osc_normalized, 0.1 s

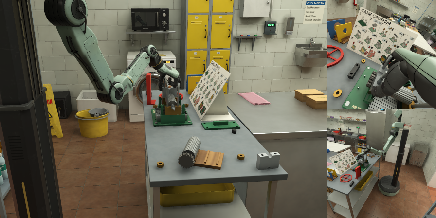R 515 488 1009, 0 25 -97, 100 -2 0, 53, tips 19 6 149, 20 103 150, 8 54 76, -13 52 68. Base. Camera 298 -1122 1460, 10 94 -33, 99 -11 0

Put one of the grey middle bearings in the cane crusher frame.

[0.000, -0.005, 0.006, 0.000, 0.000, 0.000, 0.30, -0.007, -0.151, 0.007, -0.013, 0.152, 0.013, 0.000, 0.000, 0.000, 0.000, 0.000, 0.000, 0.000, 0.000, 0.000]
